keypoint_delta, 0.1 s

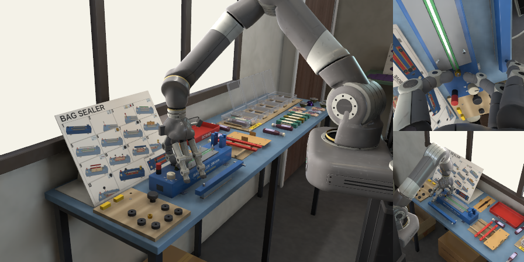R -51 537 1138, 2 100 -3, 55 -3 -83, 20, tips 0 -23 158, 30 111 168, 0 20 160, -30 109 169. Base. Camera 595, 1 34 94, 100 -3 0

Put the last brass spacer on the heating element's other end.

R500500500498500504503500496t500499500i500512491m500501500r500513490 B500500500
